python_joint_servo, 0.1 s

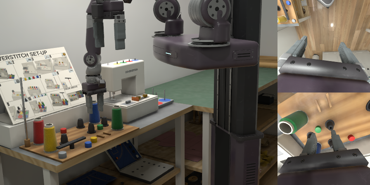R joints 22 38 60 75 2 7 43, 357 -306 106, 0 0 -100, 91 41 0, 44. L joints -1 13 -2 125 0 44 25, 375 182 432, 0 0 -100, -40 92 0, 94. Torso joints 940. Base. Camera 582 1254 537, -26 -94 -23, -96 27 -3
right.servo_j([0.379, 0.655, 1.048, 1.316, 0.032, 0.118, 0.742])
right.gripper.move(0.044)
left.servo_j([-0.023, 0.230, -0.038, 2.184, -0.002, 0.767, 0.432])
left.gripper.move(0.094)
torso.move(0.940)
base.move(0.000, 0.000, 0.000)

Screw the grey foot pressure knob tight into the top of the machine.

right.servo_j([0.320, 0.672, 1.034, 1.304, 0.022, 0.128, 0.808])
left.servo_j([-0.021, 0.229, -0.038, 2.185, -0.001, 0.767, 0.430])
